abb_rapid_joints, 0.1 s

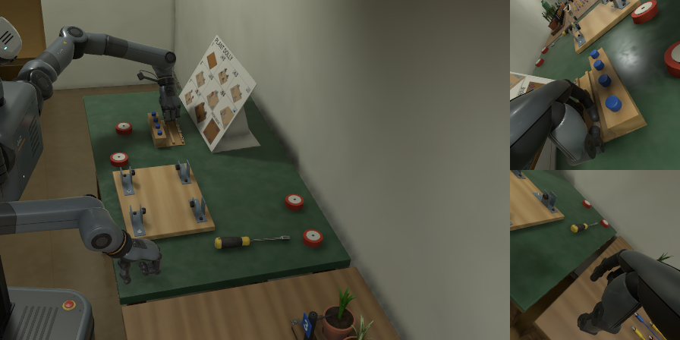R joints 101 118 -106 127 105 -43 -7, 491 -371 943, 1 0 -100, 87 49 0, 37, tips 17 9 123, 27 83 125, 6 44 75, -13 40 66. L joints 37 96 -56 73 143 -70 -92, 462 559 813, 0 1 -100, -42 91 1, 0, tips 17 -33 107, 25 -55 109, 6 -44 71, -13 -40 63. Torso joints 555. Base. Camera 644 -1416 2022, 7 81 -58, 100 -2 9
T_ROB_R: MoveAbsJ [101.2,118.3,-105.8,127.3,104.8,-42.9,-6.7], vmax, fine, tool0;
T_ROB_R: g_MoveTo 37.4;
T_ROB_R: Set_thumb [17.1,9.4,123.4];
T_ROB_R: Set_index [26.8,83.0,125.1];
T_ROB_R: Set_middle [5.6,43.7,74.7];
T_ROB_R: Set_ring [-13.1,40.1,66.3];
T_ROB_L: MoveAbsJ [37.0,96.1,-55.7,72.5,142.5,-70.3,-91.6], vmax, fine, tool0;
T_ROB_L: g_MoveTo 0.3;
T_ROB_L: Set_thumb [17.3,-32.8,107.4];
T_ROB_L: Set_index [24.7,-55.0,108.8];
T_ROB_L: Set_middle [5.6,-44.3,70.7];
T_ROB_L: Set_ring [-13.2,-40.1,62.9];
Set_torso [555.5];
Set_base [0.0,0.0,0.0];

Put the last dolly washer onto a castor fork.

T_ROB_R: g_MoveTo 37.7;
T_ROB_R: Set_thumb [17.0,9.6,123.4];
T_ROB_R: Set_index [26.5,82.8,125.0];
T_ROB_R: Set_middle [5.6,43.7,74.8];
T_ROB_R: Set_ring [-13.3,40.5,66.0];
T_ROB_L: MoveAbsJ [37.0,96.0,-55.7,72.4,142.5,-70.2,-91.7], vmax, fine, tool0;
T_ROB_L: g_MoveTo 0.0;
T_ROB_L: Set_thumb [18.3,-36.8,105.6];
T_ROB_L: Set_index [24.7,-51.6,107.0];
T_ROB_L: Set_middle [5.6,-44.3,68.0];
T_ROB_L: Set_ring [-13.2,-40.1,60.2];
